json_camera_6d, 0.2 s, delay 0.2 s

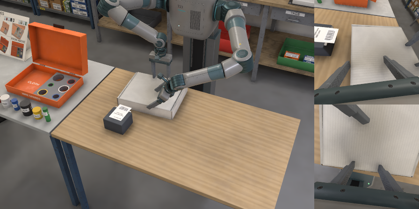R 25 -165 2152, 3 75 66, -93 -23 30, 80. L -22 -34 2011, -51 31 80, 35 -78 52, 115. Base. Camera 2183, -3 -75 -66
{"right": {"position": [0.025, -0.165, 2.152], "rotation": [-0.375, 0.622, -0.688, -0.927, -0.227, 0.300], "gripper": 0.080}, "left": {"position": [-0.022, -0.034, 2.011], "rotation": [-0.786, -0.544, -0.293, 0.346, -0.781, 0.520], "gripper": 0.115}, "base": [0.000, 0.000, 0.000]}

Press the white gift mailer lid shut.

{"right": {"position": [0.024, -0.161, 2.156], "rotation": [-0.375, 0.621, -0.688, -0.927, -0.226, 0.300], "gripper": 0.080}, "left": {"position": [-0.028, -0.051, 1.987], "rotation": [-0.793, -0.475, -0.383, 0.293, -0.847, 0.443], "gripper": 0.096}, "base": [0.000, 0.000, 0.000]}
